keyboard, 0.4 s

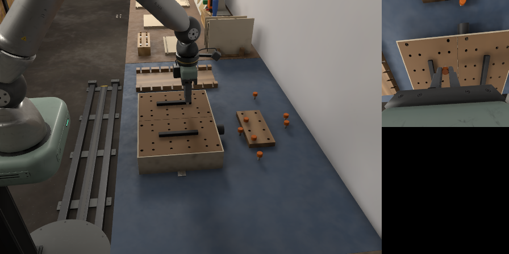R -4 573 920, 1 100 0, 12 0 -99, 16. Base. Camera 1458, 1 60 80, 100 -1 0

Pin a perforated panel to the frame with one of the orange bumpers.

> a85 f1 s19 x16
